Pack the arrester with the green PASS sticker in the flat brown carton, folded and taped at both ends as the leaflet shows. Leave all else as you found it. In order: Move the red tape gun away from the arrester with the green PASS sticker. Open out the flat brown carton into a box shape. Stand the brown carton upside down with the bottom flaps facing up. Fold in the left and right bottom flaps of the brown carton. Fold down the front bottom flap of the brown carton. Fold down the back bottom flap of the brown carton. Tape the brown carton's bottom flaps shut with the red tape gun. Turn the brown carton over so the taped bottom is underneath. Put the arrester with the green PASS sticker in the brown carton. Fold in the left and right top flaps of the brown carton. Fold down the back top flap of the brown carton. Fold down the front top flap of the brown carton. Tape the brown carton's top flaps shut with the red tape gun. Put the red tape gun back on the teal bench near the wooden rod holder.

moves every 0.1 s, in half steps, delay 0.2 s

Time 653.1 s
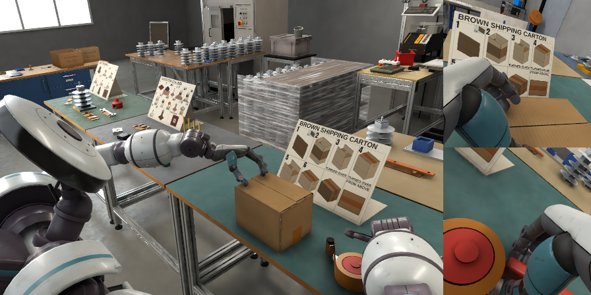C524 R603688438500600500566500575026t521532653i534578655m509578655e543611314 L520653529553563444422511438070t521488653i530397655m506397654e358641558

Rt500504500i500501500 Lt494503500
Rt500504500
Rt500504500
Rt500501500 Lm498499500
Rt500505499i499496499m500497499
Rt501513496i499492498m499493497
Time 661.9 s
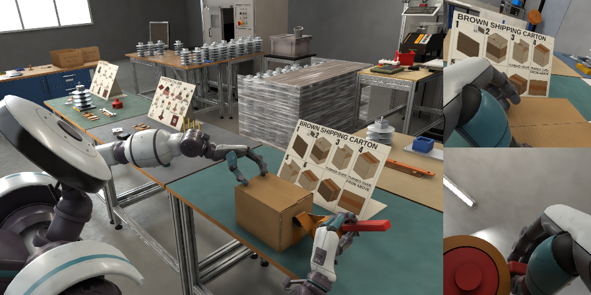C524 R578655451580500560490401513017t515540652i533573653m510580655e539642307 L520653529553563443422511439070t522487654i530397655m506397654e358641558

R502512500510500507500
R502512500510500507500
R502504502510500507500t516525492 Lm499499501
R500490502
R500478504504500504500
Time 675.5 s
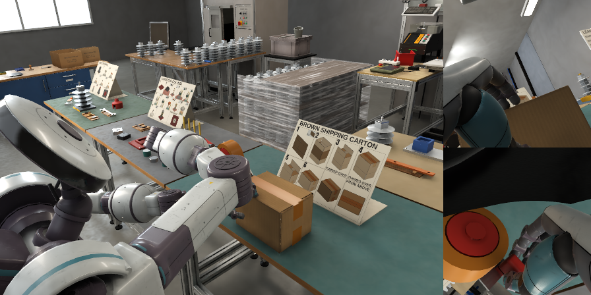C524 R485647572579500561513598483016t527542652i533582655m508574653e498616457 L511665502585553501448584484071t521488653i529397654m506396654e348680544

R502490500539502528500
R500486500541500530500e542524468
R502464498537498528500e542500466
R506434494535498524500m500489496e542456462
R508416490531500522500e538436462
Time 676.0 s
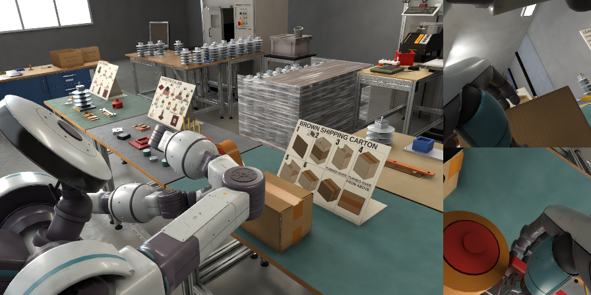C524 R486645572580500560490599513017t520543652i534580655m508579654e506622451 L511665502585553501448584484071t521488653i529397654m506396654e348680544

R509412488531500522500e534452466
R511416485531498524500e538482462
R517420479531498524500e542492456
R528420461529498521500e553498443
R539422442529500521500 Lm500514498
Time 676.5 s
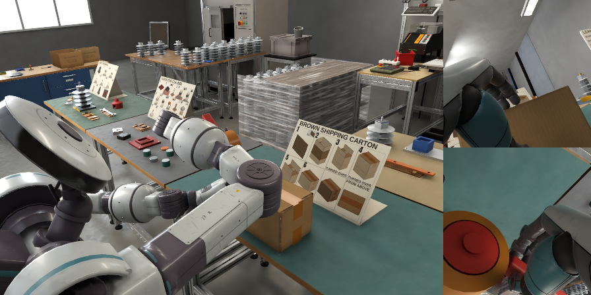C524 R488626569580500560470587540017t520543652i534579655m509579654e515614442 L511665502585553501448584484071t521488653i529397654m506396654e348681544

R550430426527500519500
R554434423525500517500
R556438419523500517500
R554440419523500517500t494518493
R558450415523502515500
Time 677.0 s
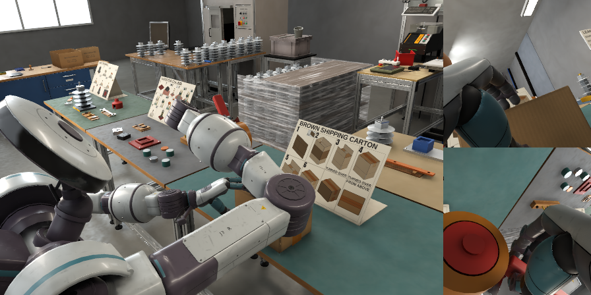C524 R498608553580500560456568559016t520543652i534579655m509579654e530616425 L511664502585553501448584484070t521488653i529397654m506397654e348680544

R561462411521502513500e549526404
R565480409519504513500e547530396
R565490407517504511500e541532394
R567498407517506511500e535538394
R567500405515506511500 L498506502
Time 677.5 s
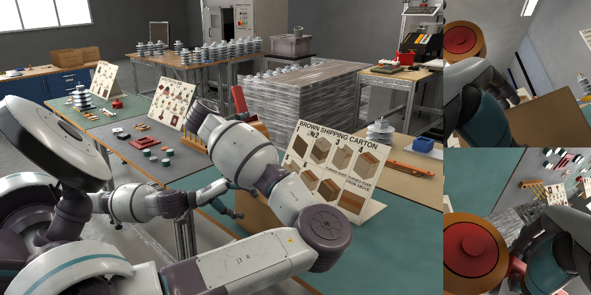C524 R514598528581500559448547572017t520542652i534579654m509579654e544624397 L511664502585553501448584484070t521488653i529397654m506397654e348680544

R567502405516506509500 L485476513494500506500e485456521
R565500405516506509500 L466444530490500507500e464420532
R565498407518506509500t496519494m500488496 L441442555484502509500e428400528
R563498407517504511500 L426460574477504511500m500493501e397394517
R563500405515504511500 L421478590475502513500m500488502e386390506
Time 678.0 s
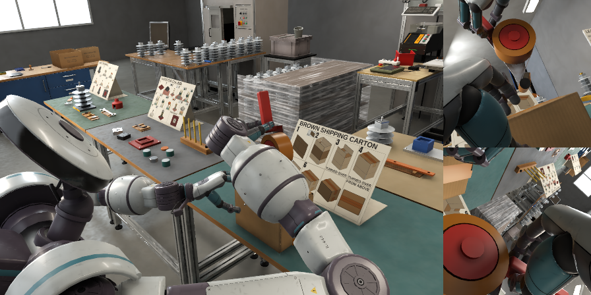C524 R529598507583499555448532579017t519542652i534578654m509579654e550633374 L507658506583555498446582480064t521488653i529397654m506409653e345673547

R565498405515506511500 L431482593473500515500m500489502
R565500405516506509500t497521492 L467496590473494519500
R567500405518506509500 L508508588471488521500m500498500
R567508407517506511500 L542520584473482523500
R567516409515506511500 L556526579475480525500
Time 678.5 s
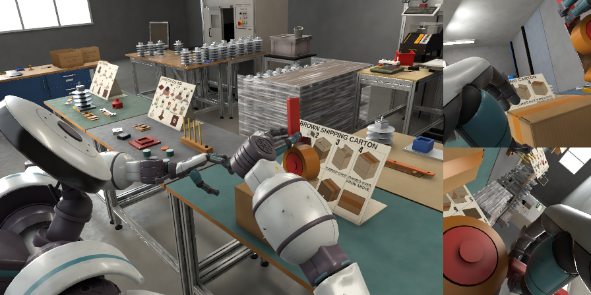C524 R547598480586499552449513585016t519541652i534577654m510578654e548642337 L493654529575564485436566460070t521488653i529397654m506397655e323647550

R560538419512504507500t498521493e460514378 L562528573477478525500e577496524
R554560431510504505500e456518386 L557526569479478525500
R542588452e457528410 L538516544487486515500
R534602470502502502500t499521492e463534432 L515508519496494508500
R525610481
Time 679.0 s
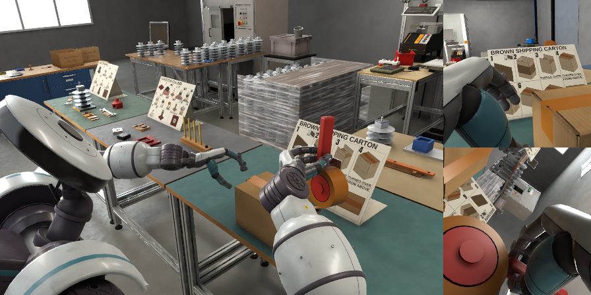C524 R560607462587500549451501587017t519541653i534576654m510578654e540646313 L505661545565574482434544439070t521488653i529397654m506397654e337646554

R519602485 L498500500
R513568489t500521493
hold
hold
hold
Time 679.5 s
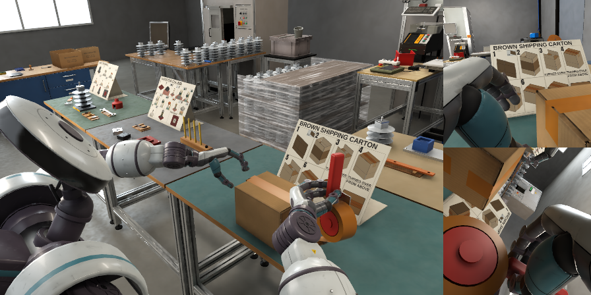C524 R566630458588500548452500588017t520540652i534576654m510578654e532655300 L506661546564575483434543439070t521488653i529397654m506397654e339646555

hold
hold
Rt501521493
R498498498 L498498500
hold
hold
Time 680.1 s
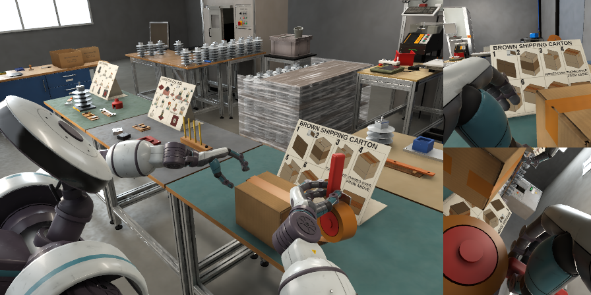C524 R566630458588500548452500588017t520540652i534576654m510577654e532655300 L506661546564575483434543439070t521488653i529397654m506397654e339646555

hold
hold
Re500492496
Re503476490
Re505462490
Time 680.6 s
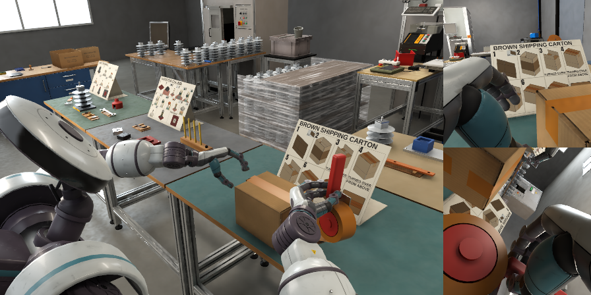C524 R565630458588500548452500588017t521540653i535577654m510577654e532655300 L506661546564575483434543439070t521488653i529397654m506397654e339646555

Re507456490
Re505460490
R498498500500498500500t501522493m498490495e502464492
R500496500e502462492
Re504462494
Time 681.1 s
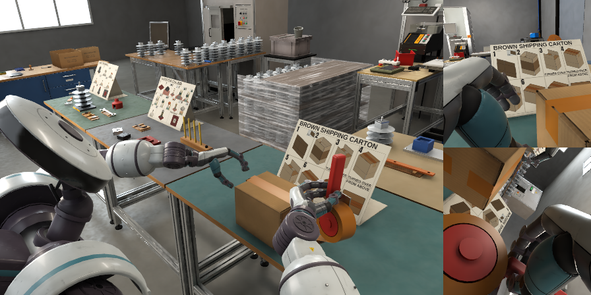C524 R565630458588500548452500588017t521540653i535577654m510577654e533647298 L506661546564575483434543438070t521488653i529397654m506397654e339646555

Re504462496
Re502466494
Re502464498
Re502466498
Re500470494
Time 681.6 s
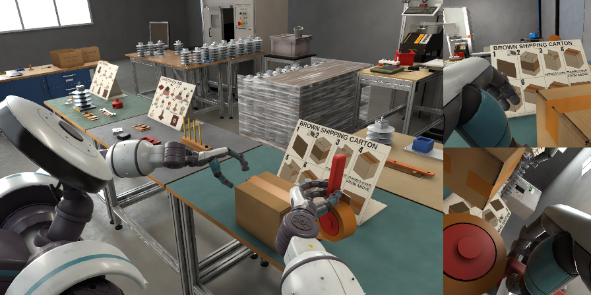C524 R565630458587500548452500587017t522540653i534577654m509576653e534638296 L506661546564575483434543439070t521488653i529397654m506397654e339646555

Re500474496
Re500472496
Re502470500
Re502468500
Re500472498 L498500500
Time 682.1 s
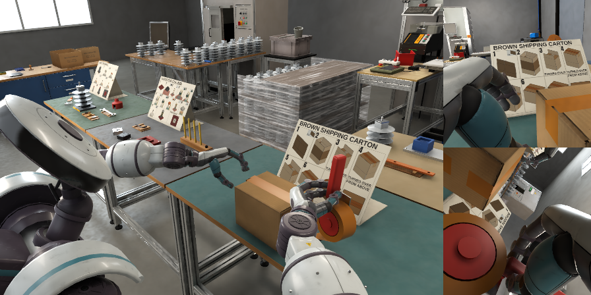C524 R565630458587500549451500587017t522540653i534577654m509576653e534631296 L506661546564575483434543439070t521488653i529397654m506397654e339645555

Re500472500
Re500470498
Ri497487496m500492497e500474498
Re500470500
Re500470500
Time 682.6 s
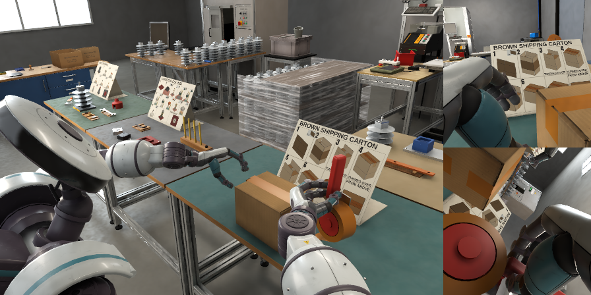C524 R565630458587500549451500587017t522540653i534577654m509576653e534623295 L506661546564575483434543438070t521488653i529397654m506397654e339645555

Re500472500
Re500470502 Le500504500
Re500472502 Le500510500
Re500476502 Le500510500
R500494500
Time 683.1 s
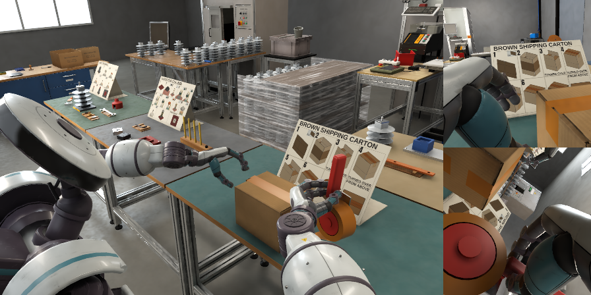C524 R565630458587500549451500587017t522540653i533577654m509576653e534616296 L505661546564575483434543438070t521488653i529397654m506397654e339646555

hold
hold
hold
R500492500 L496496504
R498456500 L477480529
R498414502 L455458558
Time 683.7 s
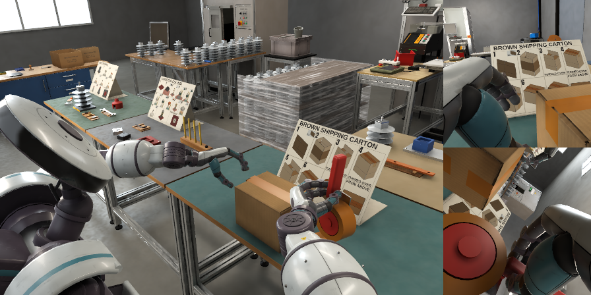C524 R565630458587500549451500587017t522540653i533577654m509576653e534615296 L506661546564575483434543439070t521488653i529397654m506397654e339646555

R487392513500502498500 L440444573
R478396531498502496500 L436442575e440448489
R467420556498502496500 L435444565504498506500e446444489
R460438576498502496500 L431438555507496512500
R449458588500504496500 L426436538511496521500
